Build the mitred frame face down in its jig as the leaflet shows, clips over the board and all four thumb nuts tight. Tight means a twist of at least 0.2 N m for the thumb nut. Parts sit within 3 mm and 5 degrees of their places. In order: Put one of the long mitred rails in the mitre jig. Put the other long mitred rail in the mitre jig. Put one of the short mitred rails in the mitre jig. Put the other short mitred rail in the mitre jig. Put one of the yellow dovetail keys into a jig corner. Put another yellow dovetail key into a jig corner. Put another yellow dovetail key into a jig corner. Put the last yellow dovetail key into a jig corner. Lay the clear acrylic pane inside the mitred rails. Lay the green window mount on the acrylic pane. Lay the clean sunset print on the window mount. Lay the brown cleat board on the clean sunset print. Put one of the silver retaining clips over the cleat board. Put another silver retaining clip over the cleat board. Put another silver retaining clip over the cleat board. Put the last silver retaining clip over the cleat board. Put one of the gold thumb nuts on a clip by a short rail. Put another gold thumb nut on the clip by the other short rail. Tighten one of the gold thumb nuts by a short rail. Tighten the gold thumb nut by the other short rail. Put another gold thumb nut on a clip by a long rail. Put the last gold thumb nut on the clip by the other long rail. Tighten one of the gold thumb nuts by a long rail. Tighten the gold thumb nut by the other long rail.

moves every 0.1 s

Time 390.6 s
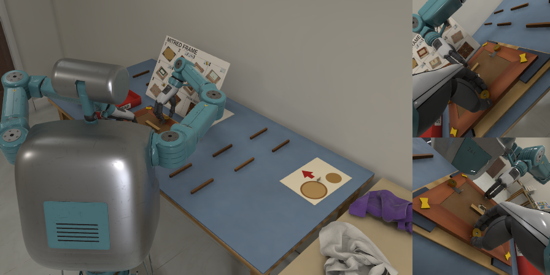C536 R459732612499600500424499435025t515527625i524567626m506567626e507690567 L423732579499600499424499435024t516473625i524434625m506434625e331675573

R500502500501449499500t500501500 L501501501501449500500
R500503500500458498500t500501500i500497500m500497500e457489512 L501502501501457500500t500499500i500505500m500505500
R500502500500477498500t500505499i500500499m500500499 L500501501501476500500t501496499i500500499m500501499
Rt500510498i500499499m500499499 Lt502491497i499500499m500503498
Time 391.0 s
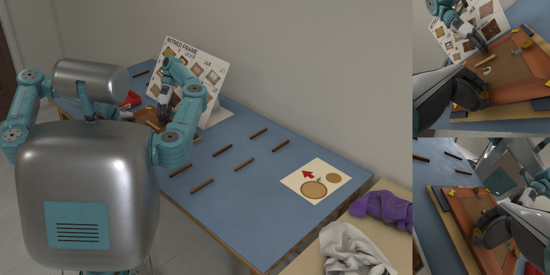C536 R459733612499600500463500407020t515528625i524563625m506563625e491687573 L423732579501600500463500407020t515472625i524438625m506436626e343675576

Rt500512497i499497498m500497498 L500500500500499501500t502486496i499502499m500504498
Lt502488497
R500500500500502500500t501511497i499496499m500495498 L500500501500502500500i500504499
R500499500501520500500 L500500501499520500500m499505498
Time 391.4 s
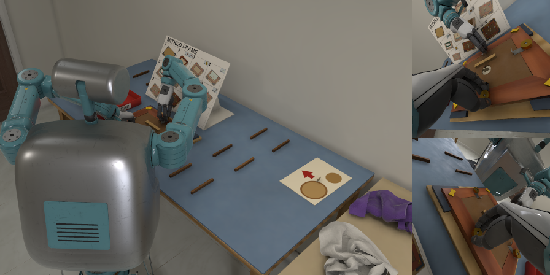C536 R459733612500600500459500409018t515529624i523562625m506563625e491687573 L423733579500600500459500409018t515470624i524438625m507436625e344675576

R500499500501542499500 L500500501499541500500e462508494
R500499500500552500500t500510497e552503482 L500500500500552500500t500488497
R500499500499551501500 L500500500500552499500e469502491
R500499500500549501500 L500500501500549499500
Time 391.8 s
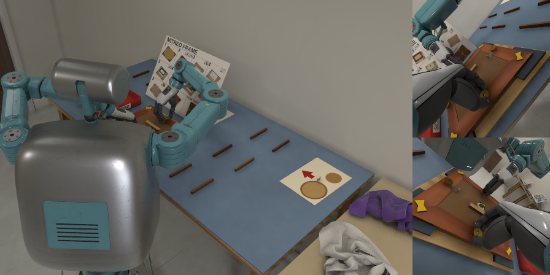C536 R459733612501600500410501456018t514529624i523562625m506563625e510688566 L423733578499600500410499456017t517470625i524438625m506437625e330677573

R500499501500546501500e541498473 L500499501500546499500
R501499501500545501500 L501499501499545499500t498490497
R501499501500547501500 L501499501499547499500e510537507
R500499501500550501500t504510498 L501500501499550499500
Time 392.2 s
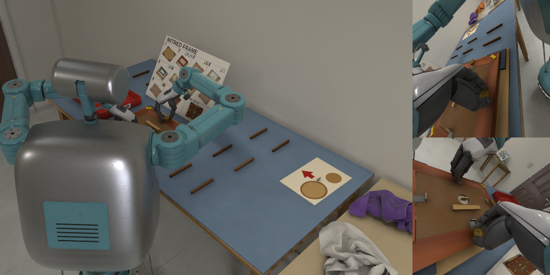C536 R459733612501600500402501522018t512530624i524562625m506563625e525687555 L423733579499600500402499520017t518469624i524437625m506437625e329684574

R500499501501549501500 L501500500499550499500
R500500499500546501500e513482484 L501499500500548499500t496490497i499504499
R500500499500544501500 L501499500500546499500
R500500499500544500500t508510498i499494499e501491498 L501499500499545499500e540502506
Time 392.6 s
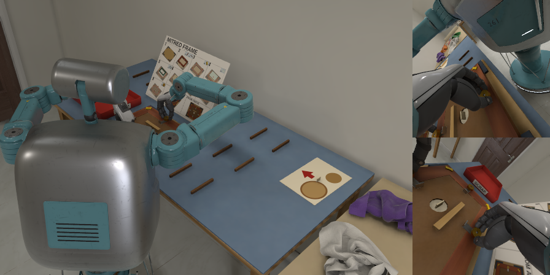C536 R460732613500600500436500577017t509531624i524563625m506562624e531680548 L423733579500600500436500577017t520469624i524437625m505437625e342693577

R499501499500544500500t509509498m500497499e497505505 L502499500499544499500t493491497m501503499
R499500500500533500500t505504499i499497499m500499499e495512508 L502499500500533499500t496496499i500502500m501502500
R500501501500517500500t498500500i500500499m500499500 L501499500500517500500t502500500i500501500m500499500
R501501500t497499500i500502500m500501500 Lt503501500i500500499
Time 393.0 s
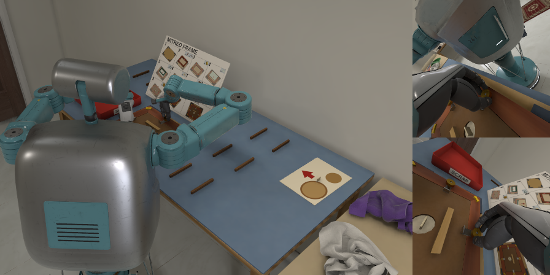C536 R459732612500600500469500595019t511529624i524563625m506563624e530683550 L423732579500600499468501595019t518470625i524435626m506437625e354692578

R500501500t498499500i500502500m500502500 Lt501501500i500499500m500497500
Rt499498500i500503500m500503500 Lt501502500i500498500m500497500
Rt499497500i500503500m500503500 Lt500503500i500497500m500497500
hold
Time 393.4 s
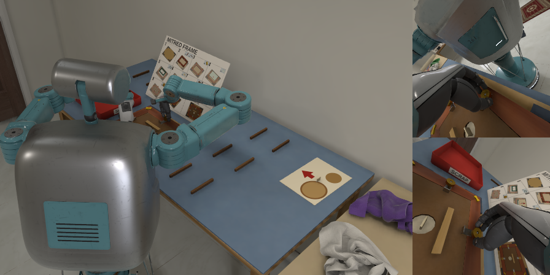C536 R459732612500600500469500595024t510527624i524567625m506566624e530683550 L423732579500600499469501595025t519473625i524433625m506434625e355692578

Rt502498500m500502500 Lt498502500m500498500
Rt504499500i500501500 Lt497501500i499499500
Rt504499500m500501501 Lm501499500
R500500500500489500500t503499500m500501501e503497496 L500500500500489500500t498501500
R500500499500471500500 L500500501500471500500
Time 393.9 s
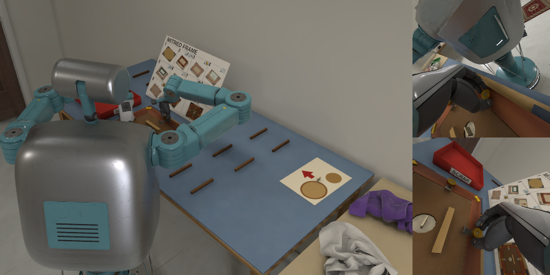C536 R459732612500600500464500593027t514525624i524568625m506568625e530682550 L423732579500600499463500593027t516474625i524432625m506432625e353692578

R500500499500459500500t501500500 L500501501500459500500e461497497
R500501499500455500500 L500501501500455500500t499500500
R501500500500454500500 L500500501500454500500
R501500500500454500500e489519513 L499500500500454500500
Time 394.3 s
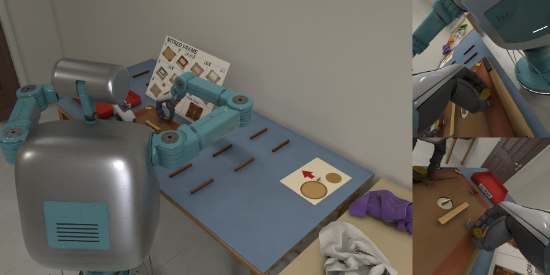C536 R460733612501600500417501555028t514525624i524568625m506568625e531685549 L423733579499600500416499555028t515475625i523432625m507432625e337690576

R500501500500455500500 L499500499500455499500e470478491
R500502500500455500500 L499501499500456499500
R500501500501464500500t501505500i500495500m500495500 L499501499500464499500t500494500i500504500m500505500e487475493
R500501500501480500500 L500500500499481499500
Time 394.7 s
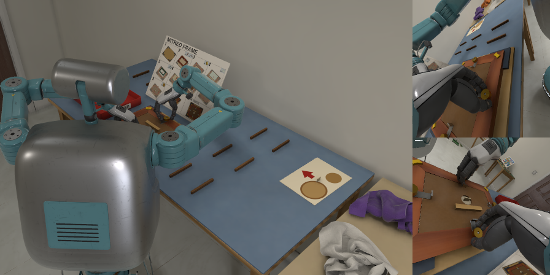C536 R459733612500600500400500498026t515526624i524567625m506567625e523691557 L423733579500600500400500498026t515474625i523432625m507433625e328681573

Ri500495500m500495500 L500500500499494500500t500494500i500505500m500505500
Rt501500500i499500500m500499500 Lt500500499i500505500m500504500
Rt500504499i499499500m500498499 Lt500496499i500501500m500501500
Rt500508498i499497499m500496498 Lt501492498i500502499m500502499
Rt500509498i500496499m500495498 Lt501488497i499503498m500503498
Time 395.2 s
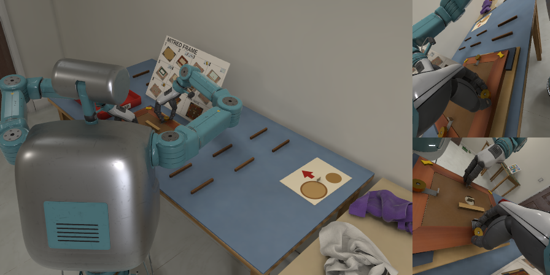C536 R460733612500600501400500492019t515530624i523563625m506564625e522691558 L423733579500600499400500492018t515470624i524436625m507438625e327679573

Lt501488497i499504498
Rm500495498 Li499505498m499504498
Rt500506498 L501500500i500505499
hold
Rt500506499 Lt502489497
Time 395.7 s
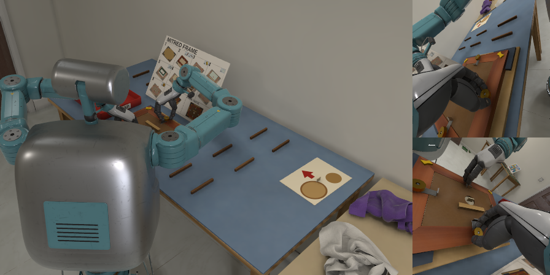C536 R460733612500600501400500493018t516530624i524562625m506564625e522691558 L423733579500600499400500493017t515470624i524436625m506438624e327680573

Rm499496499
Rt500508498m499495498 Lt502486496i499506498m500504498
R500500500500501500500t501517495i499493498m499491497 L501500500500501500500t504475491i498512496m500510496
R500500500500505500500t502526490i498488496m499486494 L501500499500504500500t505463483i497518494m499516493
R500500500500519500500t502526490 L501500499500518500500t506462482i497518493
R500500500500534500500t502526490i498488496m500486494 L501500499500534500500i497518493
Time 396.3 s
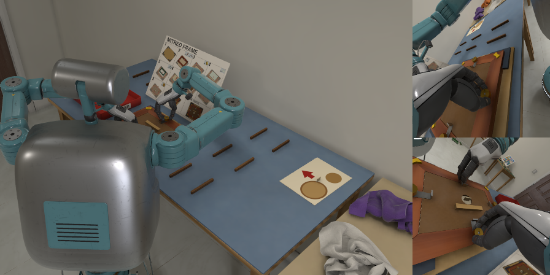C536 R460733612501600500401501511016t514531624i524560625m506564625e524691556 L423733579499600500400499509014t516468624i524436625m505441624e328681573

R500500500500542501500t503527490m500485494 L501500499500543499500i497519492
R501500501500546501500t506530488i498488496m499483493 L501500499499547499500t503463482i497520492
R501500501500548500500t509534485i498487495m498480491 L502500498499549500500t500463482i497522492m501511495
R501501502500548500500t511536482i497487494m499477489 L502500498500549500500
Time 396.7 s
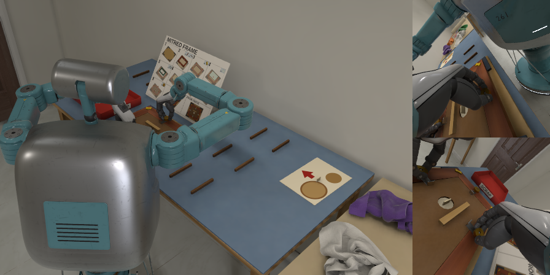C536 R459733611501600500427501569013t508533623i525558624m505564626e531688549 L423733580500600500427500568011t525466624i524435625m504445623e339690577

R500501502500548500500t513535483i496486494e499501501 L502500498500549500500t494466483i496523491e545503505
R501500502501544500500t515534483e494510507 L501499497499544500500
R501500501501528500500t519535483m493477488 L500499497499528500500t488467483i497525490m501507495
R500499500500511500500 L500499497500512500500t485468484m501505497
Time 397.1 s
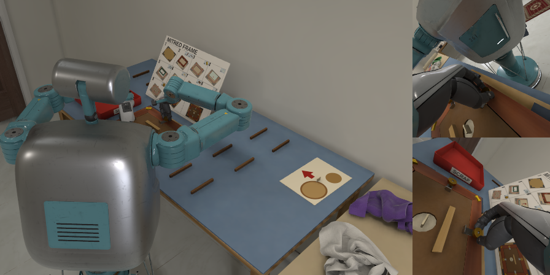C536 R459733612500600500468500595012t504534622i524559625m512563625e530690551 L424733579501600499467501594007t530463623i521434625m505448622e354691578

Rt522534483i496484493m493478488 Lt483469484m501503497
L499499498t482468484
Rt524535482m493477488 Lt481468483
Lt480468483m501503498
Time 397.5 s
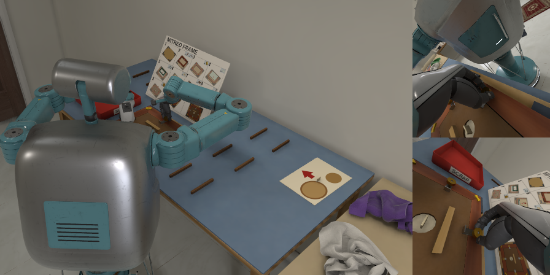C536 R459733612500600500468500595013t505534622i524560625m512563625e530690551 L424733580501600500468501595008t530464623i522434626m505447622e355691578

Rt525536482i497483493
R500499498
Rt525536480m493477487
hold
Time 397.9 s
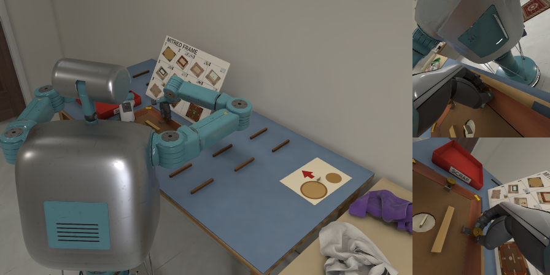C536 R460733612500600500468500595014t508533623i525561625m511563625e530690551 L424733580501600500468501595008t529464623i522434626m505447622e355691578

hold
R498500498t522537480i495481491m494476487
hold
Rt514527489i496486495m496483492 Lt489475489i499519493m500502499
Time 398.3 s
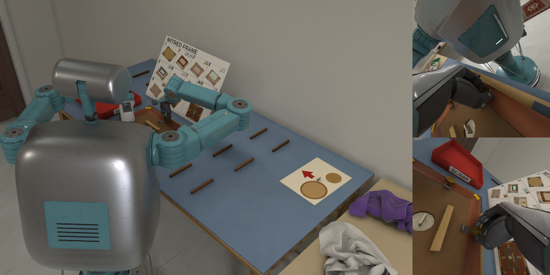C536 R460733612500600500468500595011t512533623i525563625m505556623e530690550 L424733580500600500468501595008t529464623i522434626m505447622e355691578

R496499498t503508498i499494498m502500499 L498498497t495493498i500506499m500501500
R496498498500496500500t498499500i500498500m505507502 L498498497500496501500t500501500i500499500m500499500
R496498498500479500500t498498500i500499500m505507502e504497495 L498498498500479501500t499502500i500499500m500498500
R496498497500461500500t499497500i499500500m504506501e506498493 L498498498500462500500t499501500i499498500m500496500
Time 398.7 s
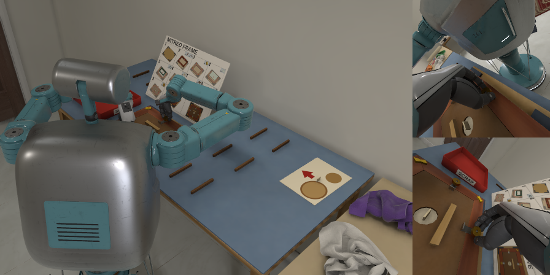C536 R460733612501600500451500587018t509531623i526564626m510564625e531689550 L424733579500600500450500587013t530467623i522432626m505446622e351691578

R497499497500452500500t500497500i500501499m502503500 L498498498500453500500t499501500i499497500m500496500
R500500499500451500500t502494500i500505499m500505499 L498499499499451500500t496506500i500494500m501490501e456491493
R501500499500452500500t504494500i499505499m499504499 L498499499499451500500t492507501i501496500m501488502
R501499500500453501500t504496501i499503500m497504500 L499499499500453500500t489507501i502500500m502487502e467476490
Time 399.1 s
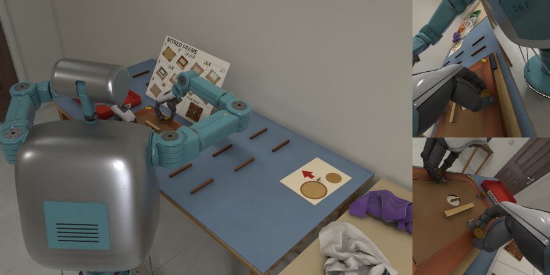C536 R459733611501600500407501536029t512525623i525569625m510570625e529691551 L423733579499600500406499535027t524474624i522427626m506435624e334688576

R501500500500454501500t503499501m497500501 L499500499500455500500t489503501i502503500m501494502
R501501500500462500500t502504501i499497501m497496501 L499500500500463499500t492495500i501505500m500503501e487472492
R500501500500479500500i499496500m498490500 L500500499500479499500t496494500i501506500m500504501
R500501500500493500500t501505500i499495500m499494500 L500500500t499494500i500507500m500505500
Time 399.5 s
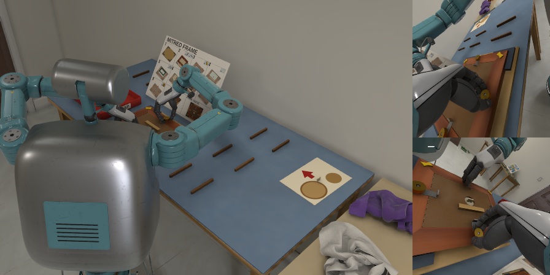C536 R459733611500600500400500493023t514528624i524566625m507565626e522694558 L423733579500600500400500493024t515473625i524433626m507434626e328677573

Rt501505500i500495500m500499500 Lt500500499i500507500m500505500
Rt501500500i500496500 Lt500497499i500502499m500502499
Rt501502500i500500499m500496499 Lt500492498i499502499m500502499
Rt501506498i499499499m499493498 Lt501488497i499503498m500502498
Lt501488497m500503498
Rt500504499i500501500m500496498 Li500504499m500504499
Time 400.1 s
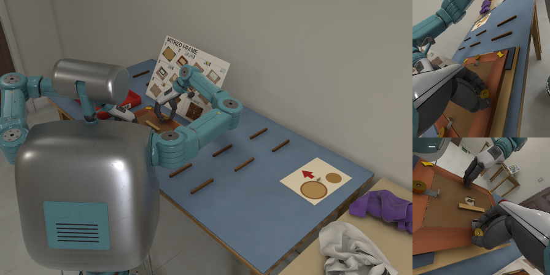C536 R460733611500600500400500493019t515530624i523563625m506565626e522694558 L423733579500600500400500493019t515471624i524437625m507438625e328677572

Rt500504499i500499500m500495498
Rt500505499
hold
Rt500506499 Li499504499
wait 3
R501501501
hold
Rt500506498m500494498
hold
Ri500498499
Rt500508498i500497499m500493498 Lt500487497i499505499m499505498
R500501500500501500500t501517495i499493498m499489496 Lt502476492i498510496m499510495
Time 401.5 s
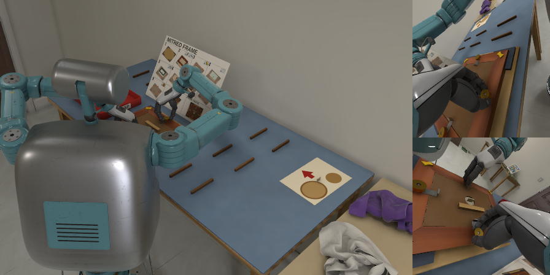C536 R460733612500600500400500493019t515530624i524562625m506565626e522694558 L423733579500600500400500493019t515471624i524437625m507438625e328677572

R500501500500504500500t502527489i498488496m499484493 L501500499500503500500t503464485i497517494m499516492
R500501501500517499500t503529488i498488496m499483493 L501500499500517500500t504462482i497518493m499516492e503522504
R500501501500534499500t503526491i498490497m500485494 L501500500500534500500t504462482m499516492e512540508
R499500500500544500500t505528489i498488496m500483493 L501500500499545499500t503462482i498518493
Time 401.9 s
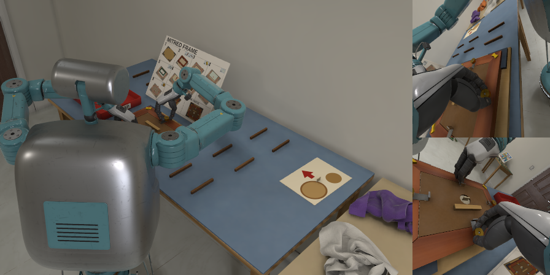C536 R460733612501600500401501517016t511531623i524560624m506564625e526693554 L423733579499600501401499516013t514468623i523436625m505443623e329686574

R500500501501548501500t508532486i497487495m499481491 L502500498499549499500t505465483i497521492m500511494
R501501502501549500500t507535483i497487495m498478490 L502500497499550500500i497522491m501509495
R501501503501550500500i497490495 L501500496499551500500i497524490m501502500e544504508
R502501504500550500500m498477489e497509503 L501500496499551500500t500466483i498526490m501497503e547497506
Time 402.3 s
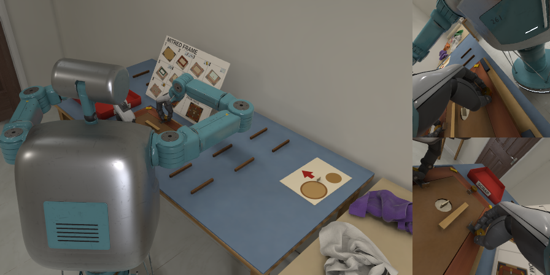C536 R458733611500600499434501575013t509533623i523555623m506566626e531690549 L423733580501600500433501575009t520467623i523434626m505452618e344693578

R503500504501544500500t512535483i498492496m499476488e492517508 L500500495500544501500e541496503
R505502505501527500500t507532484i499494498m500472486 L499501496500526501500e525498501
R508501503t501525487i499491497m499477490 Lt503466484i493530488m500496504
L498501496500503501500
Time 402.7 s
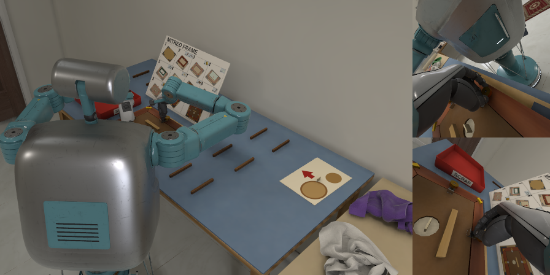C536 R456733612498600501467499594000t519547619i522555623m505561625e529694552 L424733580501600500467501594004t513463622i527434626m505454618e354691578

Ri499487495m500479490 Lt505467484i492531487
Ri498486495m506481491
Rt498522487i498485494m504480490
Rt498522488 Lt505471486i494528489
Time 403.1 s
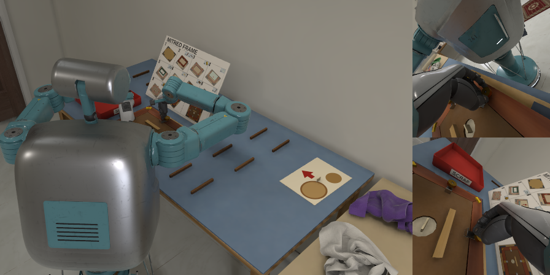C536 R458733613499600501468499595000t524547620i523556624m507560625e529694551 L424733580501600500467500595004t513463623i525433626m505454619e354691578

Rt496515493i498489496m499483492 Lt502487496i498512497m500498502
R507500498499500498500t493497501i499500499m506495497 L499501497500500501500t500501500i501500500m500499500
R507499498499485498500t491481504i500509501m505506500 L499500497500484501500i505500500m500498500
R506499497499465499500t489476505i500511501m501508500e508497491 L498500497500465501500t500501499i502499499m500497500
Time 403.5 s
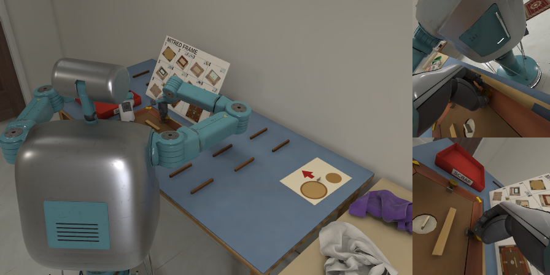C536 R458733612500600500461500592000t526548619i524560624m506562625e529694551 L424733580501600500460500592007t513466623i525432627m505455618e352691578

R506499498500452499500t487471505m500508500e507498493 L498500498499453501500t500501500i501498500m500496501
R508501499500449499500t485470505 L498500498499449501500t501503500i501496500m500493502e453491493
R504503501500449500500t487480501m500501500 L498501499499449500500t504508500i499495499m501481505
R499499500500451501500t498498500 L497500498500451500500t506508500i499499499m501476506e463476489
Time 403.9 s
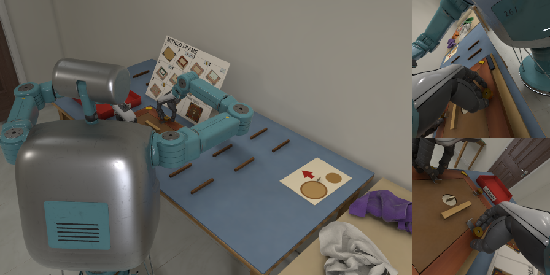C536 R460733612501600500411501545036t511518624i524568625m506569625e530695551 L424733580499600500411499545018t512471623i526428626m505447620e335688576

R499499500500454500500t503506500 L498501497499454500500t505507501i498503499m502476506
R500501501500460500500t505510500i500496500m500496500 L499500499499461499500t501496501i499506500m501495503e483471491
R500502500500476500500t503513500i500495500m500495500 L500501500500477499500t500495501i499511500m501506501
R500500500t501511500i500495500m500495500 Lt499494500i500505500m500512500
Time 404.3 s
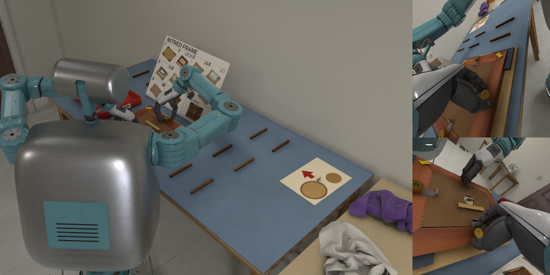C536 R460733612500600500400500493025t514526624i524565626m506566625e521696558 L423733579500600500400500494026t515473625i524434626m507431626e328678572

Rt501504500i500495500m500495500 L500500500t500499500i500506500m500506500
Rt501500499i499499499m500498499 Lt500498500i500501500m499501500
Rt501504498i499498499m500496498 Lt500494499i499503499m499500499
Rt501509498i499497499m500495498 Lt501490497i499505498m500502498
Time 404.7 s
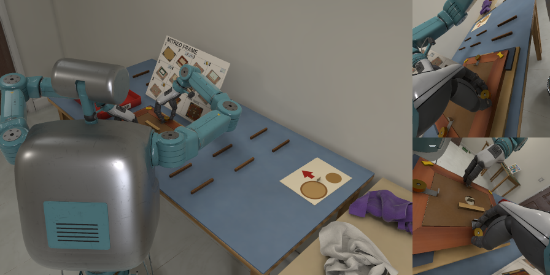C536 R460733612500600500400500492020t515529624i524562625m506564625e521696558 L423733579500600500400500493020t515472625i524437626m506437625e328678572

Rt500508498i500497499m500496498 Lt501488497i499506498m500504498
Rt500506499i500498500 Lt501490497m500503499
Lt501490497i499507498
hold
Ri499498499
hold
Lt501489497i499508498m500502499
R500500500500501500500t501514496i499494498m500492497 Lt502478493i498513496m500507497
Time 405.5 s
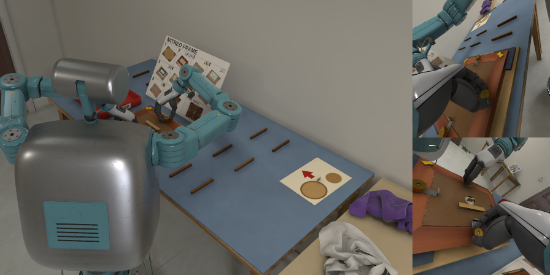C536 R460733612500600500400500493019t515529624i524562625m506564625e521696558 L423733579500600500400500493017t515470624i524437626m506439624e328678572

R500500500500503500500t502523492i498489497m499488495 L500500499500503500500t504466486i497519493m499513494
R500500500500516500500t502526490i498488496m499487494 L500500499500516500500t504462483i496521492m499515493e502516503
R499500500500533500500t503526490i498488496m499486494 L500500500500532500500t504463482i496522491
R500500500500543500500t505529488i498487495m500484493 L501500500499543500500
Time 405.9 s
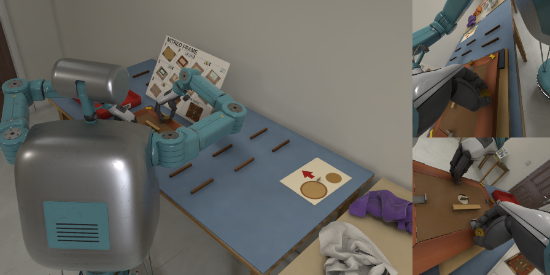C536 R459733612501600500403501524016t510531623i524560625m506564625e525696555 L423733579500600500403500523014t519468624i525437626m505441623e329683574

R500500500501547500500t508532486i497485494m499482492 L502500500499548500500t502464483i496523491
R500500501501549500500t512535484i497484494m499480491 L502500499500550499500t498465483
R500500500500550501500t514536483 L501500498500550499500e542508508
R501501502500550501500m499479490e498509501 L500500497500550500500t489466483i496525489m501508495
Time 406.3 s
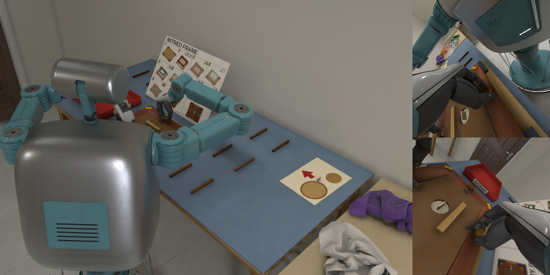C536 R459733611500600500439500580014t508532623i524556624m508566626e531693549 L424733579501600499439501579008t531464622i524435626m505447621e343691577

R502500502500545500500i497489495m497477489 L500500497500545501500t485468484i496527489m501506497
R503500502501528500500 L499499498500528501500t481469484i495527488m501503498
Rt518534484i497491496m500476488 Lt488468484i491524491m500507496
R503500502500503499500
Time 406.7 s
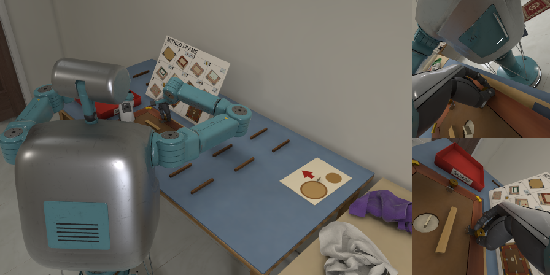C536 R458733611499600501467499594011t504534622i523555623m502565626e529696551 L424734579502600499468502595001t535459621i528436626m504451620e354691578

Rt521534484i498491496m505478489
Lt486472486i494527490m501507497
Rt522534483m501477488
Rt518532486m500478489 Lt491482491i496528489
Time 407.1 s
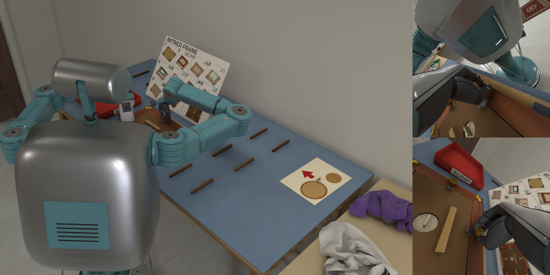C536 R459733611500600501468499595011t506534622i525555623m500565625e529696551 L424733579501600499469501595000t537450617i525436627m505452621e355691578

Rt509515496i498496498m501490496 Lt489486494i496523491m501503497
Rt499500500i499500500m505500500 Lt486502502i497510496m500492501
R502499501499487499500t500499500i500501500m502501500 Lt483520507i498498499m501481504
R503499501499467499500t500498500i500502500m502502500 L497500499t482526507i499495498m501480504
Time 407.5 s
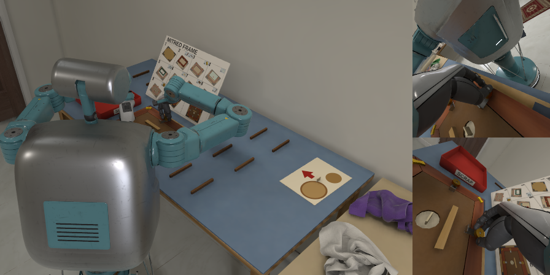C536 R459733611500600500455500590015t504532623i525557624m504567626e529696550 L424733579501600499469501595000t537452618i525434626m505448620e355691578

R503499501500453499500t501499500i500502500m501502500 L498499499t479531507m501478505
R503499501500449500500t500497500i500502500m501504500 Lt480528504i499496499m502482503
R502500501500448500500t505493501i500507501m501505500 L501501502t482520501i499499500m501495501
R501501501500445500500t509493502i500509501m501502500e481503519 L500494500t494501500m501501500
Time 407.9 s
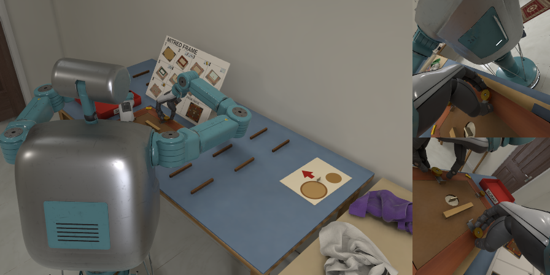C536 R460733612501600500407501538026t507527623i526564625m505571626e529698551 L423732579500600499469501595041t512485624i524431625m507427626e354691578

R500501500500444500500t510501502i498504501m501497500 L499489500t501493500m500504500
R500500500500460501500t506505501m501494500 L499491500t504490500m500503500
Rt502507500i499500500m501494499 L500496500
Rt501506500m500494500
